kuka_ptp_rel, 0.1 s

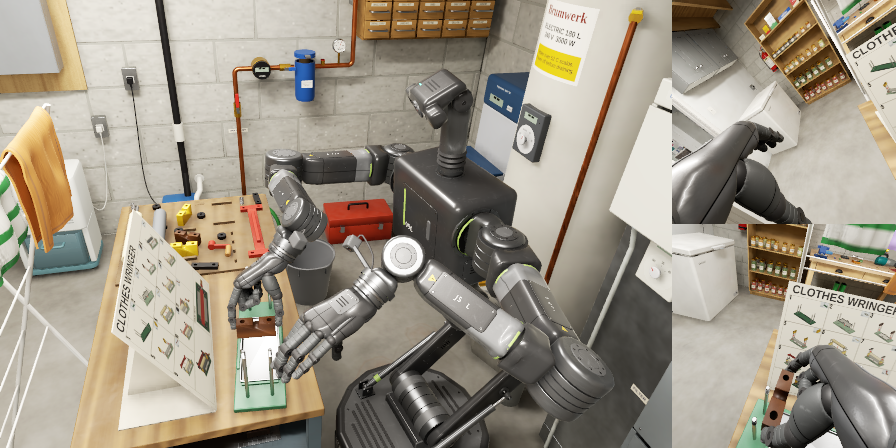R joints 100 4 -84 88 54 -80 110, 539 142 201, 12 43 -89, 97 -26 0, 48, tips 15 4 125, 15 90 126, 7 45 63, -10 43 56, -22 42 51. L joints 93 72 -62 124 54 -83 59, 496 331 272, 34 7 -94, -92 -18 -34, 96, tips 15 12 123, 21 -106 124, 4 -106 125, -13 -107 122, -28 -104 102. Torso joints 243. Base. Camera 682 844 881, -34 -77 -54, -92 38 3

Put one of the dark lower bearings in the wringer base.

R: PTP_REL {A1 -0.17, A2 -1.64, A3 -0.09, A4 -2.17, A5 -0.26, A6 0.41, A7 -0.40}
R: GRIP(33.0)
L: PTP_REL {A1 -0.02, A2 0.03, A3 0.00, A4 -0.02, A5 0.01, A6 0.05, A7 -0.02}
